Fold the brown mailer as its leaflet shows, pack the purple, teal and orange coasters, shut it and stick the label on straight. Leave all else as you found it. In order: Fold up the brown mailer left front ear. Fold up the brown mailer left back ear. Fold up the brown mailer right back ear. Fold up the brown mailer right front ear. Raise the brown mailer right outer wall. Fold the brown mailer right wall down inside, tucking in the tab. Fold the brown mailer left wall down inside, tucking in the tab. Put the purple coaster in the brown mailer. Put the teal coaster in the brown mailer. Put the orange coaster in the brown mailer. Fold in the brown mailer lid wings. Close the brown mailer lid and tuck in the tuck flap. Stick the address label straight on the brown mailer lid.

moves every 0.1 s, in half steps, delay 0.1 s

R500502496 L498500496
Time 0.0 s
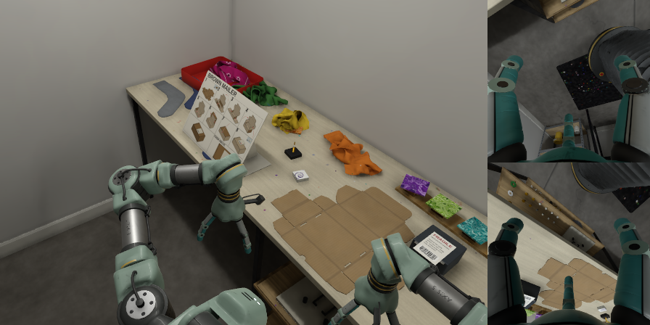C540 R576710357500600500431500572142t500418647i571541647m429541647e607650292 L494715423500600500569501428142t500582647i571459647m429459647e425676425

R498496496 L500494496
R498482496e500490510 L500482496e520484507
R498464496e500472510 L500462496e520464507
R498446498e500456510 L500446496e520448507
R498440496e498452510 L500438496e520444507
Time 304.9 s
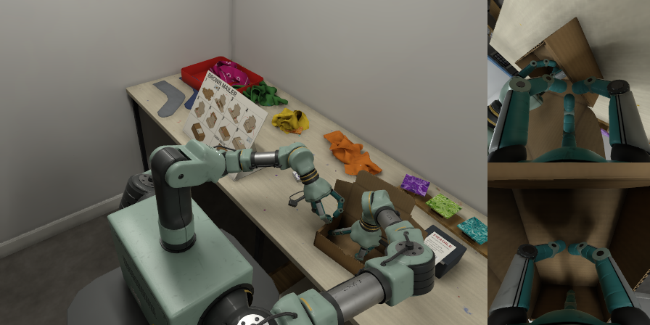C540 R598745429503600505403504476070t500486645i504505644m408558631e586663358 L578729451551574456450567555014t500515632i514495632m487493633e477699480

Rt500496505i514498502m489494494
Rt500494505i516500503
Rt500491504i515503503m493499494
Rt500489502i512507504m500503498
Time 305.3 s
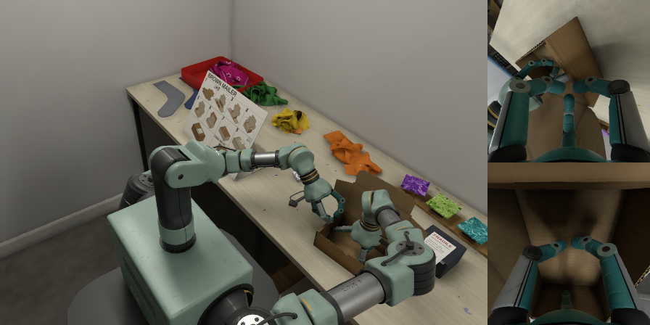C540 R598745429504600506403505476077t500487648i517504646m402549630e586663357 L578729450551574456450567555014t500515633i513493632m487493632e477699480

R490518500 L486492508504500502500
R490510502498502502500 L463474521510498508500
R490506502t500500499i488508502m501511496 L439454534520498513500
R488506500t500505497i486507501m499513494 L423446539525500517500
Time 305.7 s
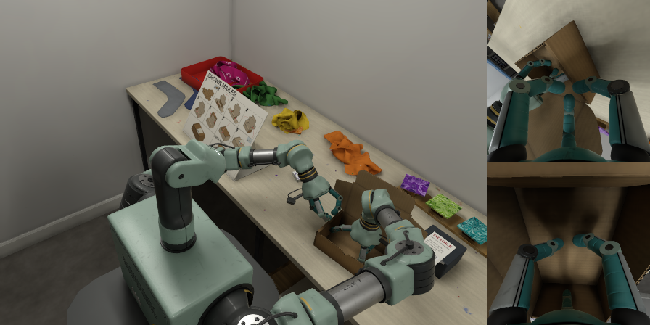C540 R598744430503600505403504476083t500481648i521504646m405551631e586663358 L575727453550577459448564557014t500515633i513493632m487493632e476697481

R486506502t500508496i486507501m499513493 L411448535527506519500
R482506507t500503499i486508499m498503497 L399456527527516519500
R477504517t500499501i494507500m498495501 L391466516525526517500
R467504529i504504501m498489503 L388474506523534517500
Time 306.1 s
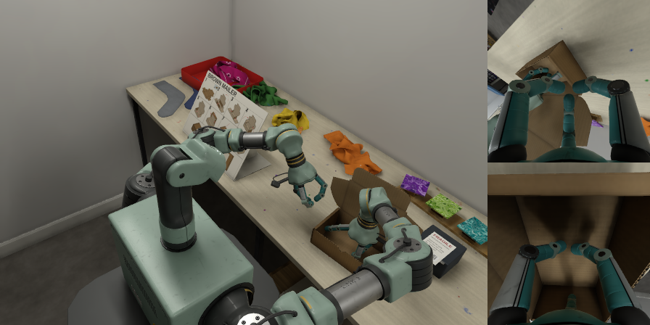C540 R597745431503600504403504476076t500487645i505510646m405563625e585663359 L562719459541586470445550567014t500515633i513493632m487493632e468685488

R461504539i513497501m497489502 L388478502524536515500
R456502545i514493500m499492502 L388478500522538515500
R456502545i514493500 L388480500522538515500
R456502545t500499501i516494500m499504498 L388480500521540517500
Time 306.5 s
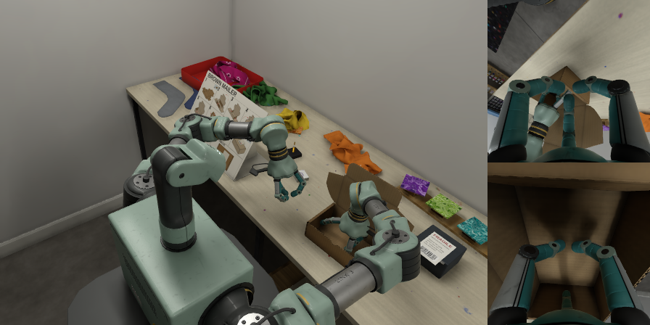C540 R590745438503600505403504476076t500485646i512507645m403549630e582663365 L539714461526594477459533585014t500515633i513493632m487493632e457676493

R459502543i514496501m499510495 L390480500522538515500
R459502543i509501503m500513494 L390480500522538515500
R457502543t500498501i495506503m499513493 L390482500522538515500
R457502543i486507502m498510494 L388482500524538515500
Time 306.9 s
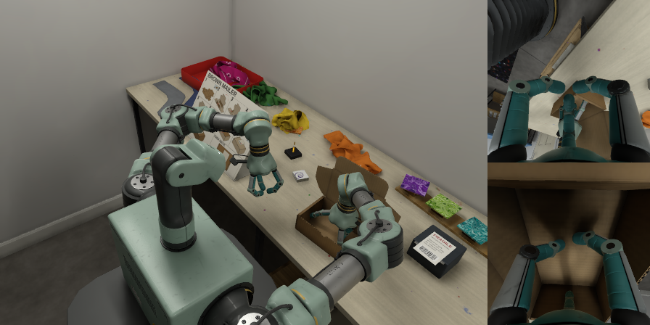C540 R584745447503600504403504476084t500485647i524502645m406558629e576664374 L519711462514598485478518596014t500515633i513493632m487493632e446668495

R461504537i486507501m496503495 L388480500524538515500
R467504529t500501500i486507500m494495498 L388480498522538515500
R475504519 L410484497518532513500
Rt500502499i508499501m494493498 L448490496
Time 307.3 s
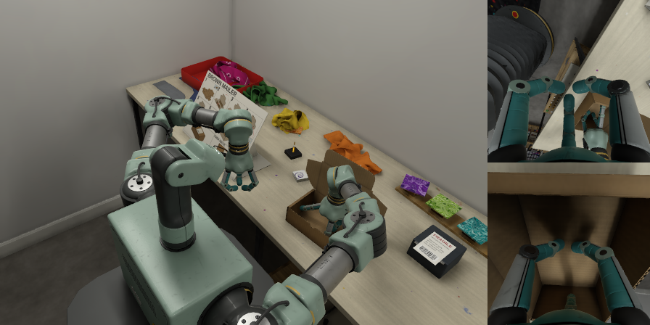C540 R578745454503600504403504476078t500484647i507509646m403560626e570666381 L499708463503600497500503600014t500515633i513493632m487493632e435661495

Ri514494500m496494499
Ri514493499m497494500 L498500496
Rt500499499i514493499m501495503 L502500496500500502500
Ri511498500m504499503 L500500496
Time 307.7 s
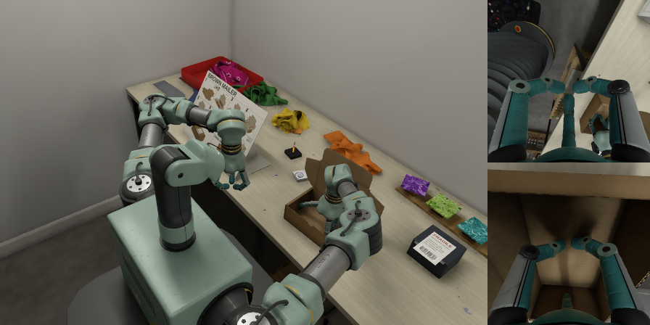C540 R577745456503600505403504476080t500486646i516504645m399552626e568666383 L495707463501600500505500600014t500515633i513493632m487493632e431659495

Rt500496500i506504503m505503502
R500490488504502504500t500499501i490509502m502505499
R505470480510506508500i486507501
R513450470514508512500i486507501
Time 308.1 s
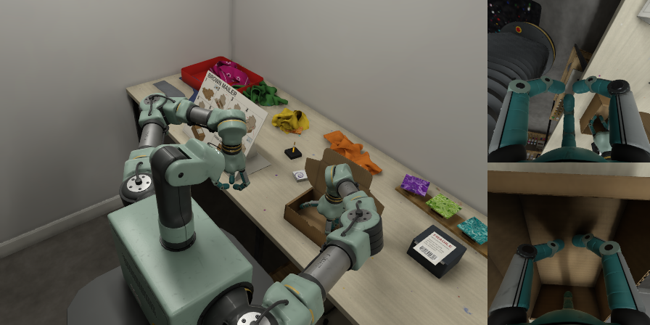C540 R577744455501600505403503477081t500483646i517506646m404554628e568666382 L495707463500600500505500600014t500515633i513493632m487493632e432658495

R523436461514506512500i494502500
R529428457512502510500i502500500
R531422457512500508500i505498500
R534412455506500506500
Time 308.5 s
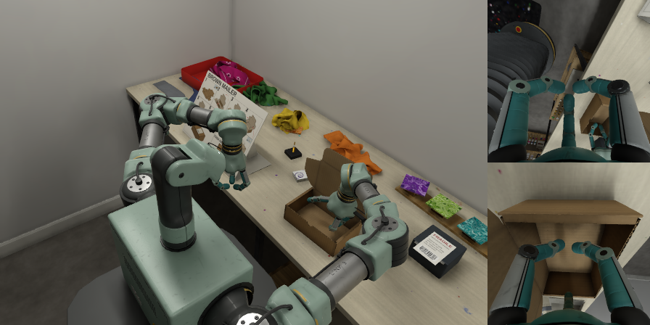C540 R581733450495599514402498480077t500484647i509509646m404555628e577661372 L495707463500600500505500600014t500515633i513493632m487493632e432658495

R540404445498500500500
R538408427492504496500i502500500
R523426403490510494500
R504452382490518496500
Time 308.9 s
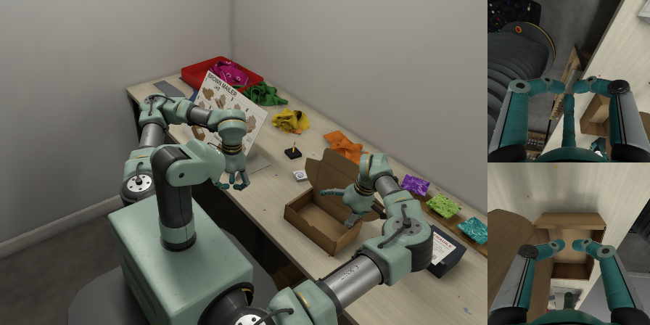C540 R588717441495599513402498481079t500484647i513508646m404555628e582650362 L495707463500600500505500600014t500515633i513493632m487493632e432658495

R486474369492522498500
R475488365494524500500e529480407
R471494365494524500500
R467496365494526502500
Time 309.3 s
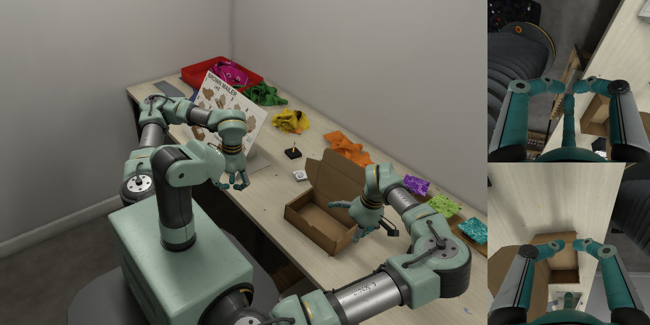C540 R586712418499599510400499494079t500484647i514508646m404555628e589642343 L495707463500600500505500600014t500515633i513493632m487493632e432659495

R469496365494526502500
R469496365494526502500
R469496363492526502500
R469496365492526502500
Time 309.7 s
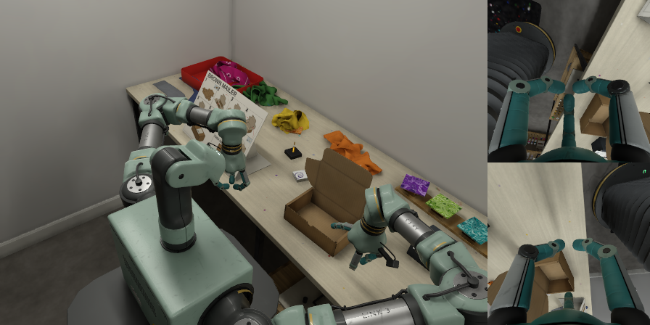C540 R582711398500600508400499508079t500484647i514508646m404555628e592639323 L495707463500600500505500600014t500515633i513493632m487493632e431659495

R469496365494526502500
R468496367494524502500
R468496367494524500500
R467496367494524502500
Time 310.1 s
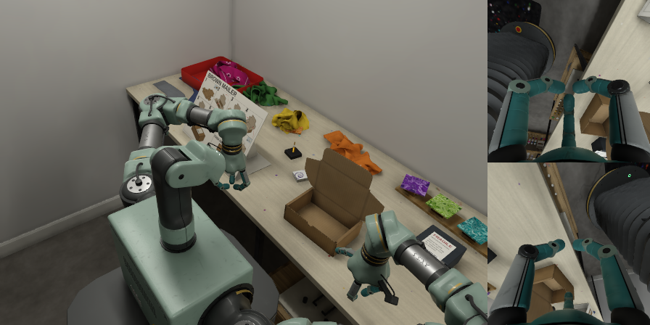C540 R576710371500600504403499525079t500484647i514508646m404555628e591639302 L495707463500600500505500600014t500515633i513493632m487493632e432659495

R467496367494526502500e472516393
R474496391494522502500
R484498435
R493500476
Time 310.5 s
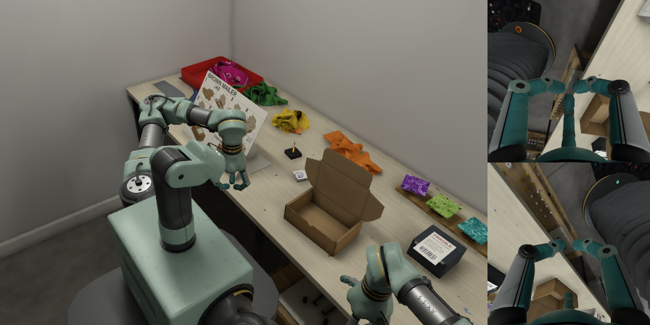C540 R571709350500600501408499539079t500484647i514508646m404555628e585642281 L495706463500600500505500600014t500515633i513493632m487493632e432659495

hold
L498502500
hold
B500499502
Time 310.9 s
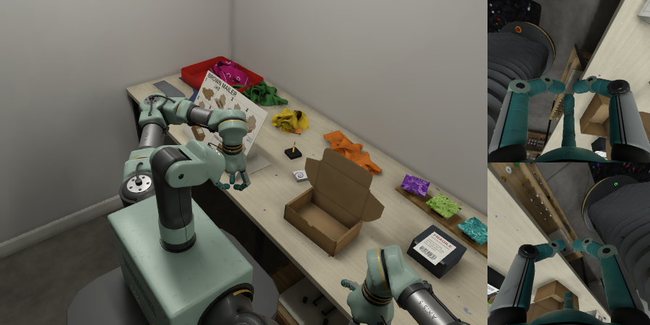C540 R571709349500600500408500539079t500484647i514508646m404555628e584643279 L495707463500600500505500600014t500515633i513493632m487493632e432659495

B501498507
B501496515
B502494524
B502491534
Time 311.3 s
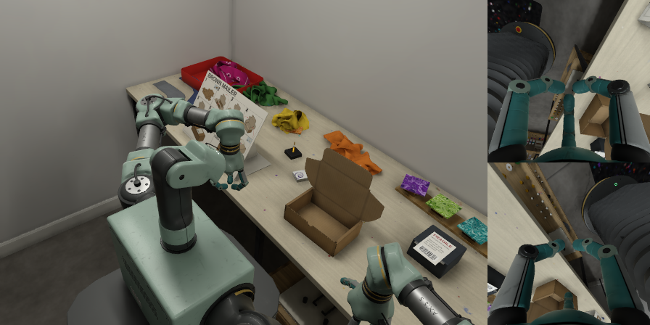C540 R571709350500600500407500538079t500484647i514508646m404555628e586643280 L493707463500600500503500600014t500515633i513493632m487493632e430659494

B503489542
B504487549
B505485556
B505483564
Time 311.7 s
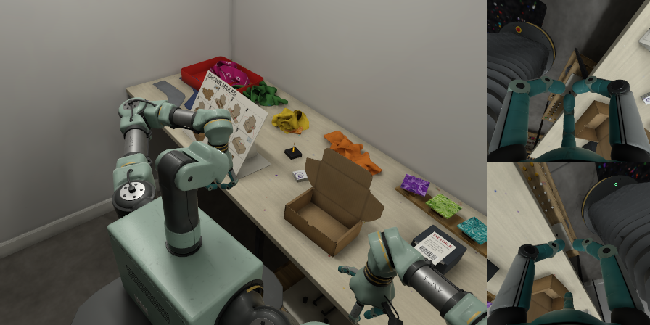C540 R575709361500600500403500526079t500484647i514508646m404555628e597643292 L483707463500600500491500600014t500515633i513493632m487493632e418659486

B505482570
B506480575
B507479579
B507478584
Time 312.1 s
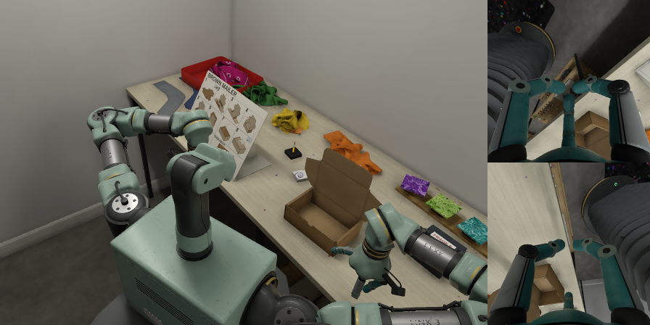C540 R578709376500600500400500509079t500484647i514508646m404555628e613643314 L470707461500600500474500597014t500515633i513493632m487493632e400659471

B507478587
B508477589
B508477590
B508476590
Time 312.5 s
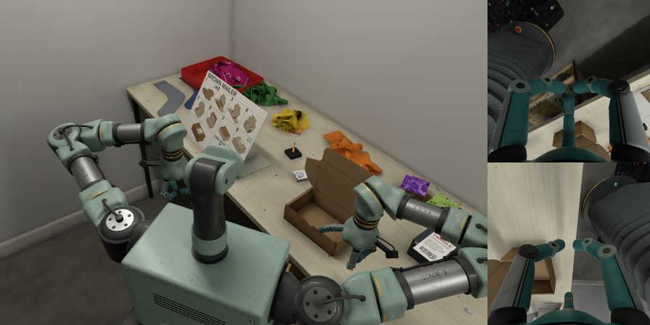C540 R577709400500600500402500482079t500484647i514508646m404555628e626643345 L451707453500600500449500586014t500515633i513493632m487493632e382659448

B507476590
B507476589
B507478587
B508479584
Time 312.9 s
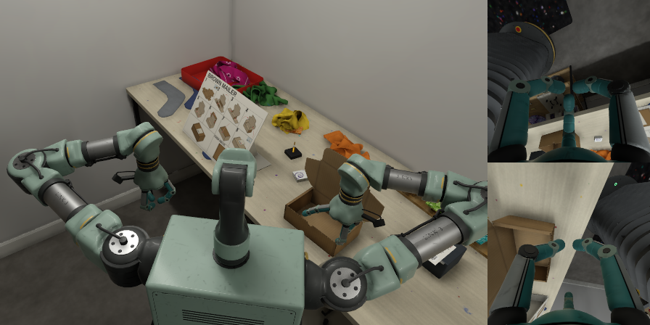C540 R571709420499600500409499458079t500484647i514508646m404555628e631642382 L436706441500600500429500571014t500515633i513493632m487493632e370659419

B507480580
B506480575
B505481569
B505483563
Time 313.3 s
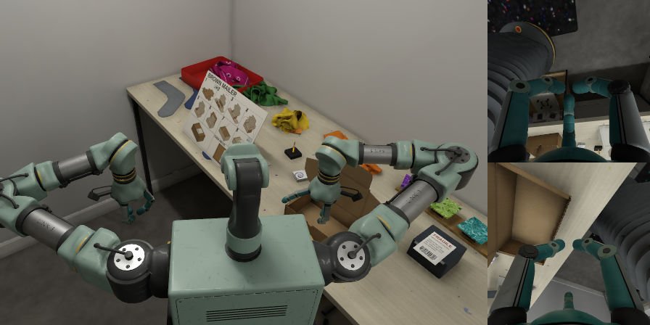C540 R561709438500600500420500439079t500484647i514508646m404555628e627642414 L424707428500600500416500554014t500515633i513493632m487493632e364659391

B505485557
B504487550
B503489542
B502491533
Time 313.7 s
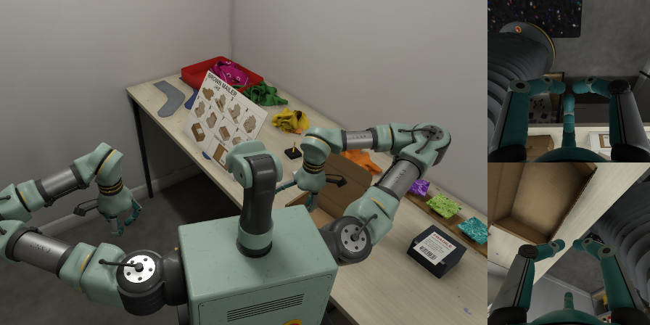C540 R552709448500600500431500428079t500484647i514508646m404555628e621642436 L418707418500600500408500540014t500515633i513493632m487493632e365659371

B502493525
B501496516
B501498508
hold
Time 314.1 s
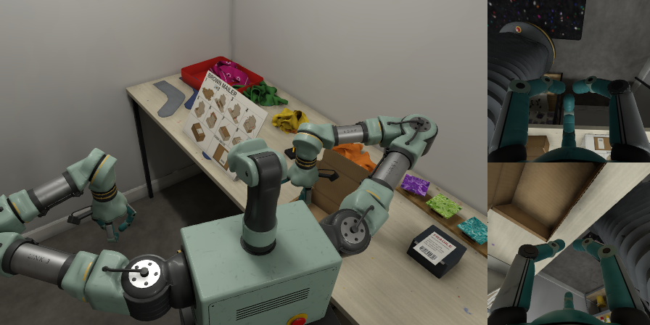C540 R548709452500600500435500424079t500484647i514508646m404555628e616642446 L416707413500600500406500534014t500515633i513493632m487493632e367659361

hold
hold
hold
R504454502t500489501i512506501m518490513
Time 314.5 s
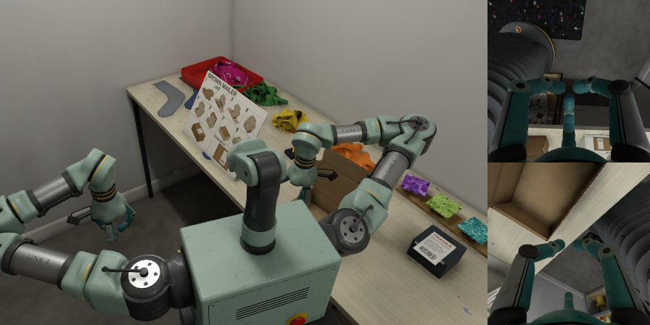C540 R547709452500600500436500424079t500484647i514508646m404555628e616642446 L416707413500600500406500534014t500515633i513493632m487493632e367659361

R510410508500498500500t500463500i533519500m547473519
R516374515t500462501i539522500m537479517
R524372515500496500500t500461499i534520499m522487507
R539382521
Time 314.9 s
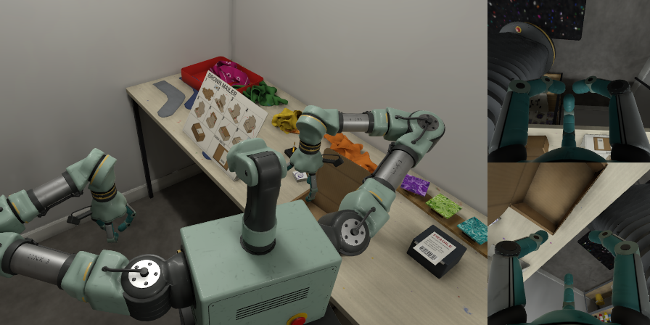C540 R550694454499600500436500423097t500450648i544525648m441534646e618637443 L416707413500600500406500534014t500515633i513493632m487493632e367659361

R561394530500498498500e530474455
R583414537e538488451
R597428539e540498451
R607442542
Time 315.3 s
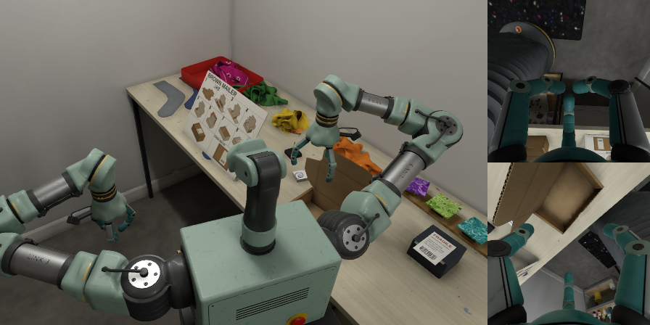C540 R559678459499600500437499422117t500433647i557533647m442533647e623632435 L416707413500600500406500534014t500515633i513493632m487493632e367659361

R613452544502500498500
R617466546502498496500e531526471
R619478546504498496500e527530479
R619494546504496494500e522536487
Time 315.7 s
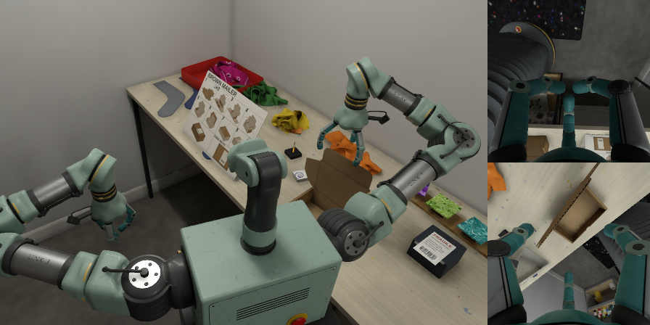C540 R581668468499600500438500422118t500433647i557533647m442533647e631634426 L416707413500600500406500534014t500515633i513493632m487493632e367659361

R621506546506496492500e521532485
R623514546506496492500e518534487
R623520544506496492500e514530490
R621526544506496492500e512534496
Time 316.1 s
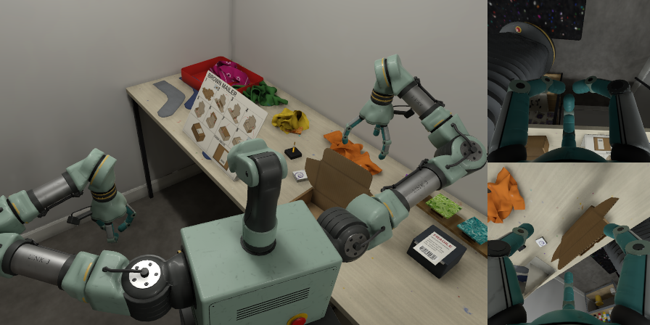C540 R602669477501600503440503420118t500433647i557533647m442533647e635641422 L416707413500600500406500534014t500515633i513493632m487493632e367659361

R619540542504496492500e510538500
R613554538504496492500e508548508
R607566536504496492500
R601578533504496492500
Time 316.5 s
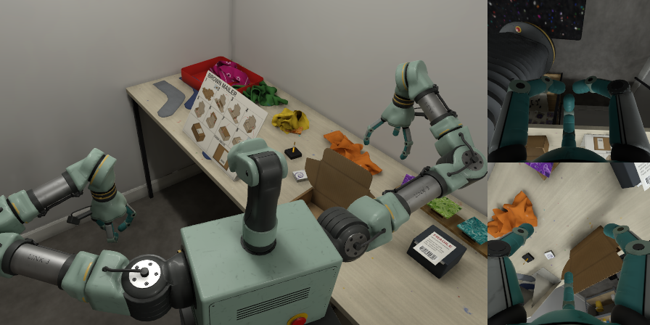C540 R622676485503600505442506419118t500433647i557533647m442533647e638648420 L416707413500600500406500534014t500515633i513493632m487493632e367659361

R597584531504498492500
R593586531504498494500
R591586531506498494500
R589586531506498494500
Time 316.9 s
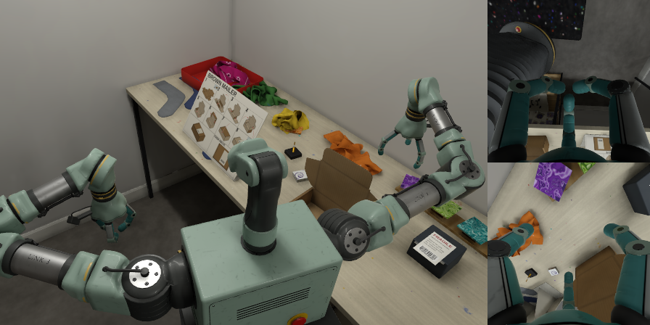C540 R639691492506600507444509418118t500433647i557533647m442533647e640656420 L416707413500600500406500534014t500515633i513493632m487493632e367659361

R589588531506498494500
R589586531504498494500
R589584531504496494500
R587584531504496494500
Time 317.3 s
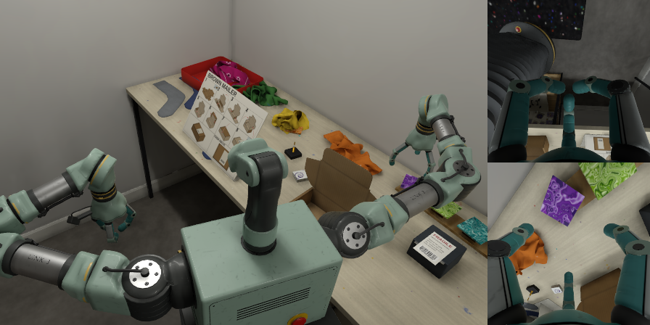C540 R655707499508599509445512417118t500433647i558533647m442533647e639658422 L416707413500600500406500534014t500515633i513493632m487493632e367659361

R581580529506498494500
R555554518
hold
R502502496
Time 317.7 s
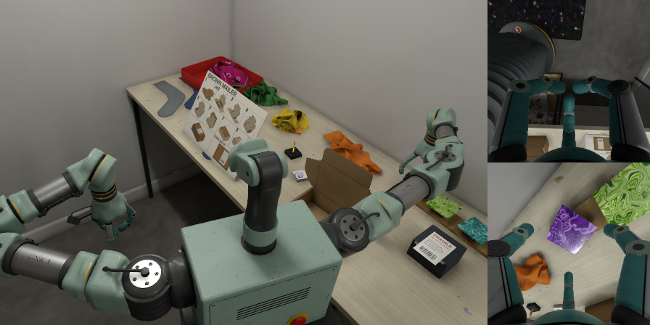C540 R669720504509599511446514417118t500433647i558533647m442533647e634658430 L416707413500600500406500534014t500515633i513493632m487493632e367659361

R494496492
hold
R492502492
R492526494
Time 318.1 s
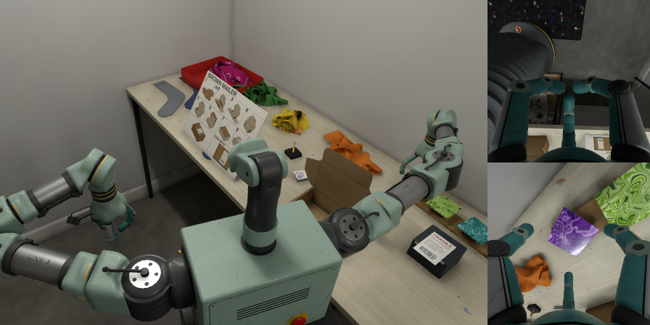C540 R669720505510599512446515417118t500433647i558533647m442533647e634659431 L416707413500600500406500534014t500515633i513493632m487493632e367659361

R492552496498500502500
R494570496
R496570496
R496560494
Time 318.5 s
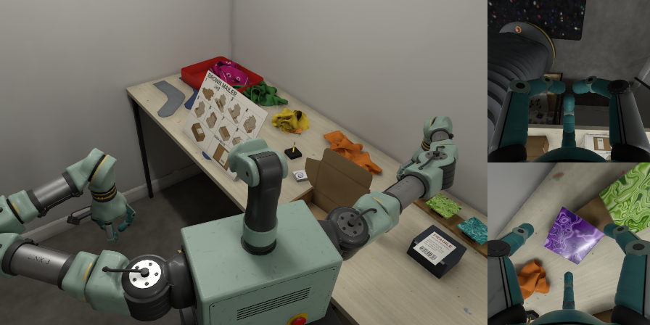C540 R669730506509599511446514417118t500433647i558533647m442533647e632661434 L416707413500600500406500534014t500515633i513493632m487493632e367659361

R496544492
R494524490
R492508490
hold
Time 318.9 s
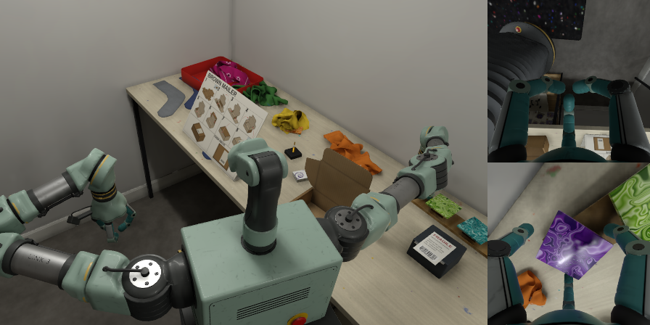C540 R669738506509599511446514417118t500433647i558533647m442533647e630666436 L416707413500600500406500534014t500515633i513493632m487493632e367659361

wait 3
R492492490
R490490490
hold
hold
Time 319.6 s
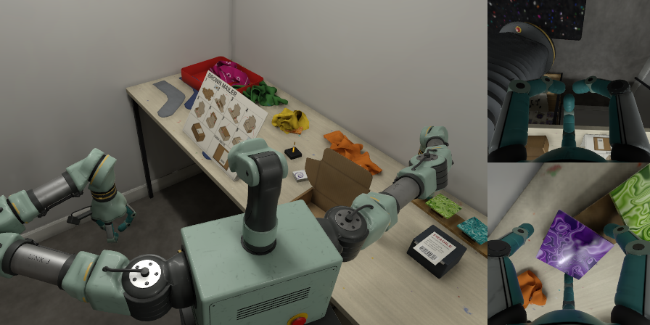C540 R669738506509599511446514417118t500433647i558533647m442533647e630666436 L416707413500600500406500534014t500515633i513493632m487493632e367659361

hold
Rt500503500i498499500m502499500
Rt500512500i491495500m509495500
Rt500513500i489494500m511494500
Ri489494500m511494500
Ri502501500m505497500
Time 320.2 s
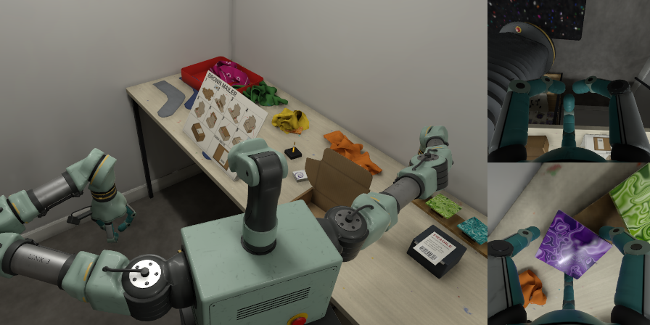C540 R669738506509599511446514417099t500444647i550529646m449529646e630665436 L416707413500600500406500534014t500515633i513493632m487493632e367659361

Rt500502500m499501500
Rt500504500
Rt500506500
Rt500496500i498499500m502499500
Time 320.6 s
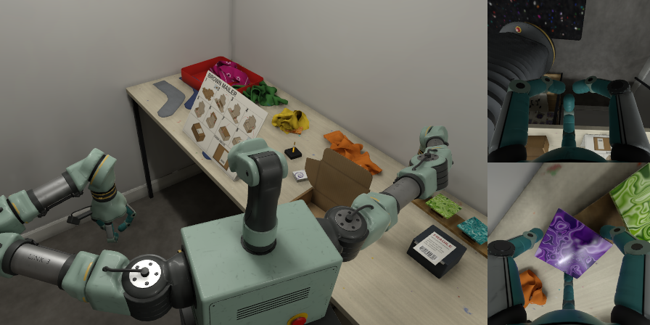C540 R669738506509599511446514417098t500448647i553530647m449529646e630665436 L416707413500600500406500534014t500515633i513493632m487493632e367659361

Rt500500499i491495500m509495500
Rt500507499i482490499m518490499
Rt500514499i478488499m522488498
Rt500512499
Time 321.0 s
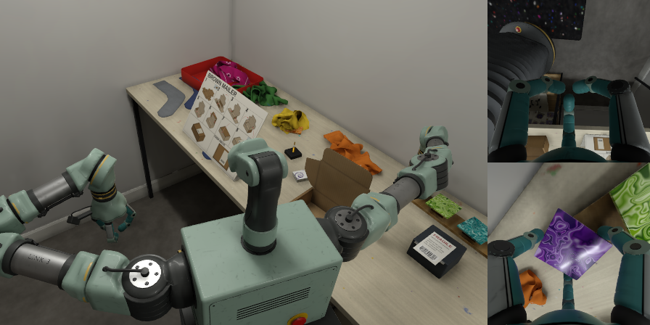C540 R669738506509599511446514417086t500451646i547526646m456524646e630665436 L416707413500600500406500534014t500515633i513493632m487493632e367659361

Rt500517497i483491497m517491497
R492496488t500512498i487494498m513494498
Rt500505500i490497499m510497499
Rt500500501i494499500m506500500
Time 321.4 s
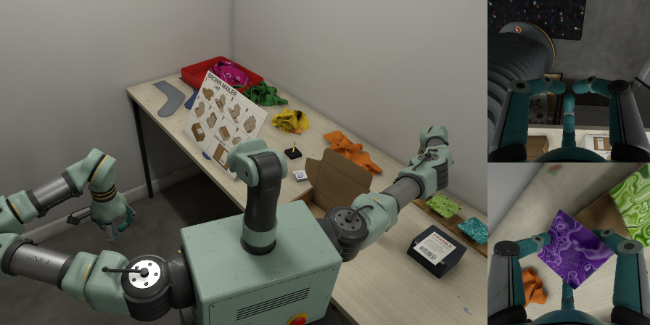C540 R669737506509599512446515417068t500460645i540520646m462518645e630665436 L416707413500600500406500534014t500515633i513493632m487493632e367659361

Rt500498501i497501501m504502501
Rt500498501i497501501m503502501
Rt500497500i498501500m502502500
Ri498501500m502502500
Rt500497500i498501500m502502500
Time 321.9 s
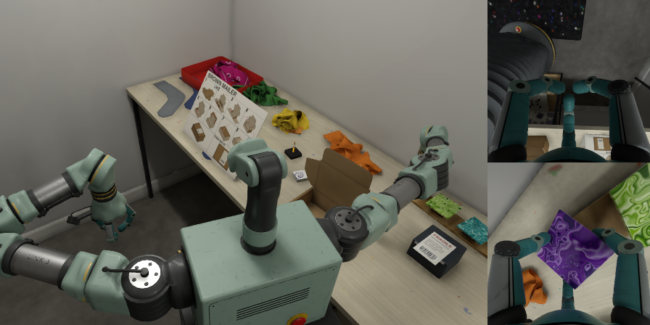C540 R669737506509599512446515417073t500459646i542522647m461520646e630665436 L416707413500600500406500534014t500515633i513493632m487493632e367659361

Ri498501500m502502500
Rt500498501i498501500m501501500
hold
Ri498501500
